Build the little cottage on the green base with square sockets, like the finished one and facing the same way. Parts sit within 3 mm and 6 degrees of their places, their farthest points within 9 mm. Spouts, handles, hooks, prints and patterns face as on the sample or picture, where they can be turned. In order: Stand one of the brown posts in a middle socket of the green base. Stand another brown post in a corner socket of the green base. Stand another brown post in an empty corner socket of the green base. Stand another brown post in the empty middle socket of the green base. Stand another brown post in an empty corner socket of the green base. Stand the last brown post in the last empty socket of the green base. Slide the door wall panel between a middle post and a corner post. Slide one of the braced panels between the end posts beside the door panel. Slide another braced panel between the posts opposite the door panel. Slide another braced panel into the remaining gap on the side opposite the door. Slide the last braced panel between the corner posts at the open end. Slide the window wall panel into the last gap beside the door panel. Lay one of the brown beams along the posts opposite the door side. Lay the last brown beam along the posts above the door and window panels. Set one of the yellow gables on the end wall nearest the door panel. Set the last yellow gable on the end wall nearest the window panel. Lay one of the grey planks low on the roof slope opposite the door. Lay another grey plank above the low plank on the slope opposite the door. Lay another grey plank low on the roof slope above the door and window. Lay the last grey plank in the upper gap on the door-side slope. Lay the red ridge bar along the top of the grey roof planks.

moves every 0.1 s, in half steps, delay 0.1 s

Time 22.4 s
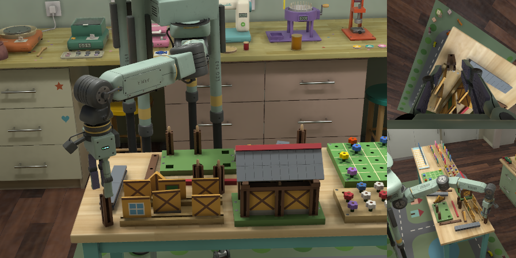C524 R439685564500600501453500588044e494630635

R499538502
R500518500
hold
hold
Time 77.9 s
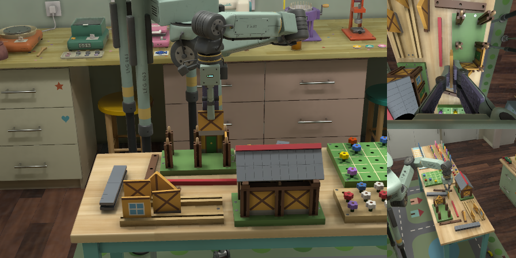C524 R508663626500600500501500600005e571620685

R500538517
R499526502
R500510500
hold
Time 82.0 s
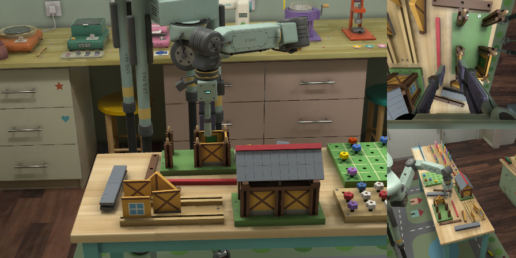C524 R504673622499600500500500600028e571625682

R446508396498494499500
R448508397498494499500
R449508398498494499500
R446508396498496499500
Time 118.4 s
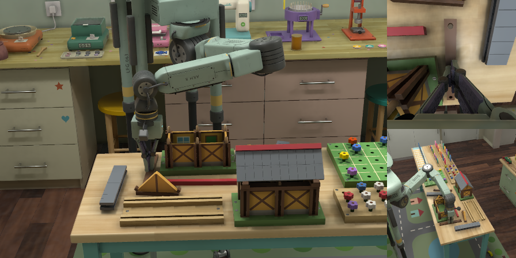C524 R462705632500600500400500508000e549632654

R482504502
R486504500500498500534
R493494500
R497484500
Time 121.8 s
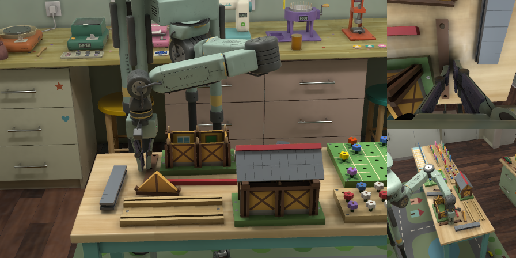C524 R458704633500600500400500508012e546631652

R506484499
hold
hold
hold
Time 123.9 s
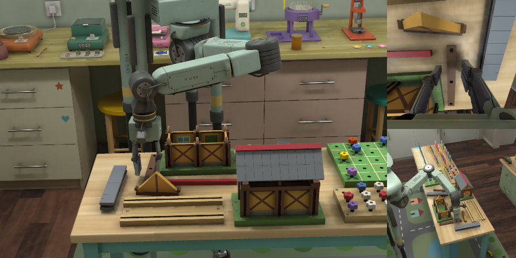C524 R462703621500600500400500507044e546632652

R502524501
R502514501
R500504500
hold
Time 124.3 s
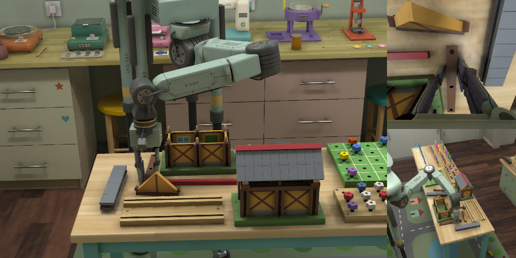C524 R462707621500600500400500507029e546634651

R500500500502500501480
R500500500
R500500500500500500500
hold
hold
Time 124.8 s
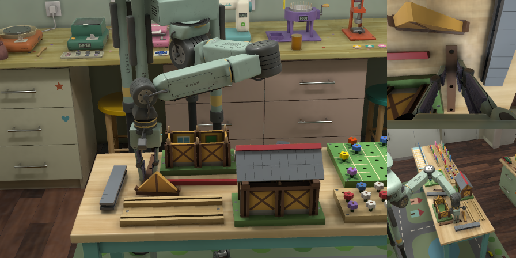C524 R462707621499600500400499507022e546634651

hold
hold
hold
R500476500
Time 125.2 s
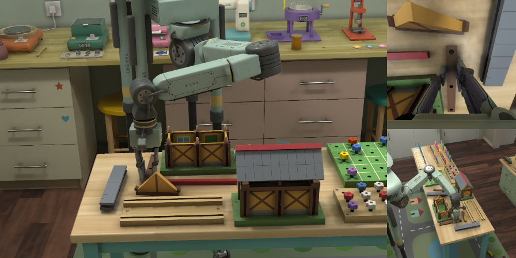C524 R462707621500600500400500507021e546634651

R500450500
R501418498
R503402500
R510394502
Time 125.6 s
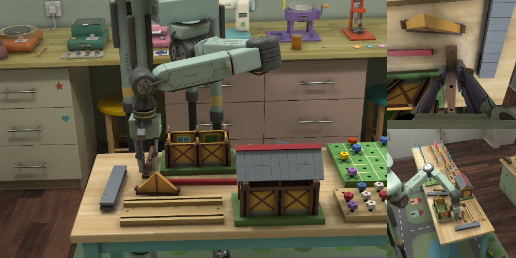C524 R462697621499600500400499507021e547629653

R519400508501502498500
R520426509501514498500
R517462507500530500500
R517482504500536500500e513514506
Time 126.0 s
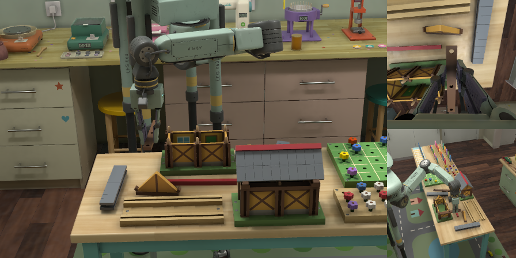C524 R465677623500600500401500511021e548620657

R515488506501538498500
R514488505501538498500
R515490506500538500500
R517492507500538500500
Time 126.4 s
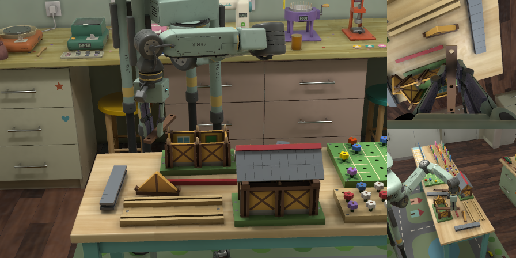C524 R468673624500600500407500538021e551622658

R518492505500538500500
R518492505500538500500
R519494508500538500500
R520496509501538498500
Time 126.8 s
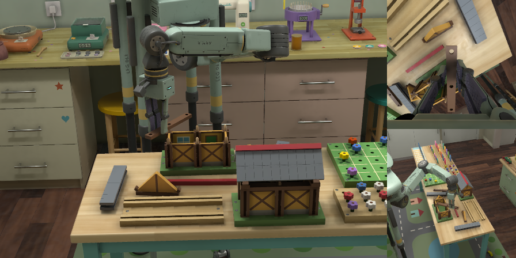C524 R472672625500600500422500562021e554625660

R521496508501538498500
R520496507500538500500e515492518
R518498505500538500500e515486520
R517498507500538500500e513494516
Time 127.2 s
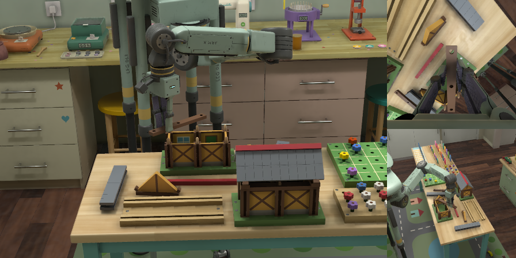C524 R476671627500600500442500581021e557626663

R515500506500538500500
R514500505500538500500
R514500505501538498500e509496511
R511500505501538498500e508482516
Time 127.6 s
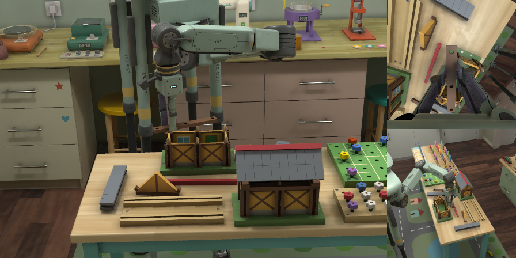C524 R479671628500600500467500594021e560627665

R513500506500536500500e508488516
R519504508500534500500e517512514
R528512510500528500500e522522518
R526526508500516500500
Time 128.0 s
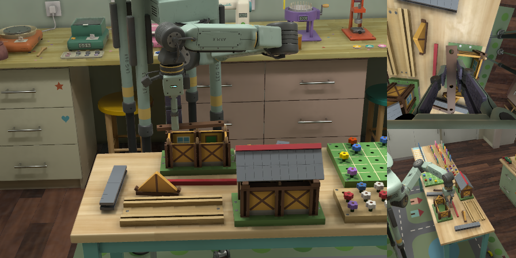C524 R482671629500600500493500600021e562626669

R519536508
R508526503500502500500
hold
R500500500
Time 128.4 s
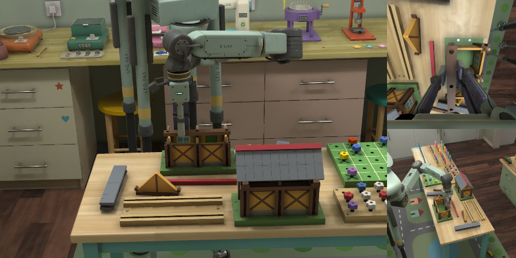C524 R486677631500600500501500600021e566630671

hold
hold
R500508500
R499516502501500498500
R500518503
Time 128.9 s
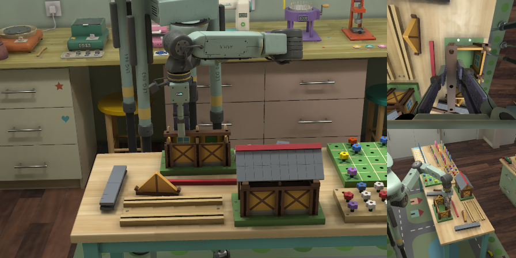C524 R486677631500600500501500600021e566630671

R499516502
R500518500
R500522500
R500524500
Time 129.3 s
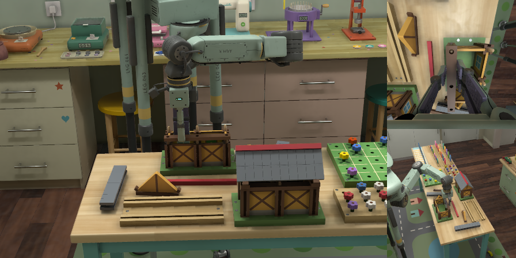C524 R486681631501600500501500600021e566632671

R500524500
R500522500
R500526500
R500524500
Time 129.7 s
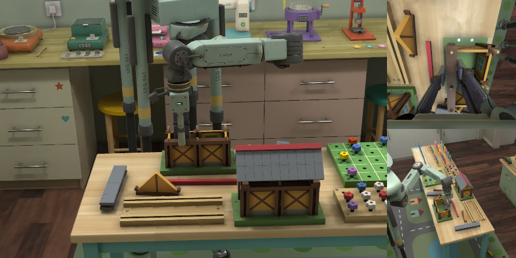C524 R486684631501600500501500600021e566633671

hold
hold
R500506500
R500502500502500501514
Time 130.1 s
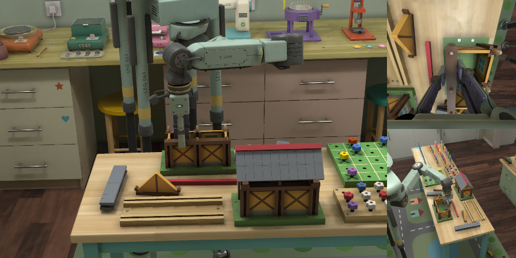C524 R486686631501600500501500600020e566634671

R500500500
hold
hold
hold
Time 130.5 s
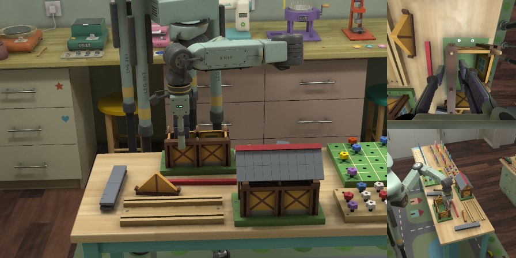C524 R486686631500600501501499600035e566634671

hold
R500482500
R500460500
R500436500
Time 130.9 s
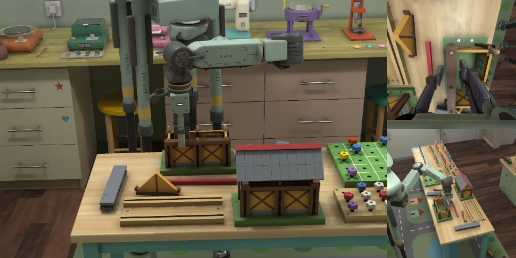C524 R486683631500600501501499600035e566634671

R500424500
R500430500
R500448500
R500474500
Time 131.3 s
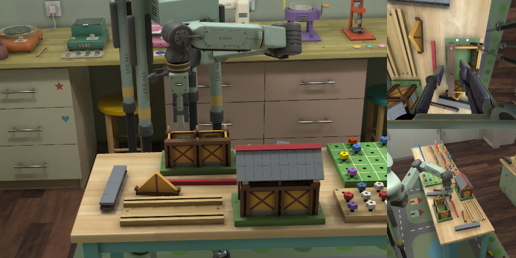C524 R486669631500600500501500600035e565626672

hold
hold
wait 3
B501503500
B504509500
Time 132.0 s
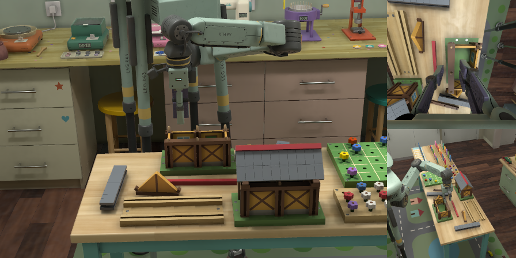C524 R486667631500600501501499600035e564625672

B507516500
B509522500
B511527500
B514531500
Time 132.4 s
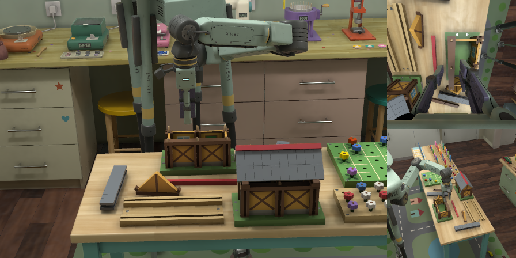C524 R493667631500600501501499600035e571625671

B516536500
B517539500
B518542500
B518543500
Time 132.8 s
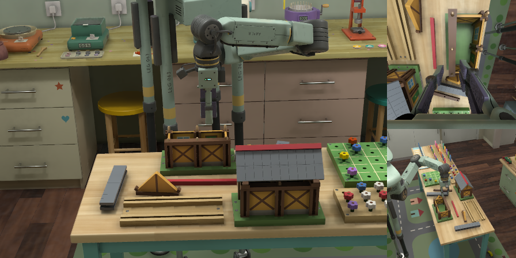C524 R508667630500600501501499600035e586625671

B518542500
B518542500
B517539500
B517538500
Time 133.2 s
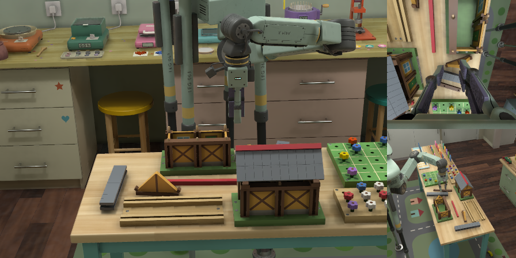C524 R528667629500600501501499600035e606625670

B515534500
B513529500
B510523500
B507517500
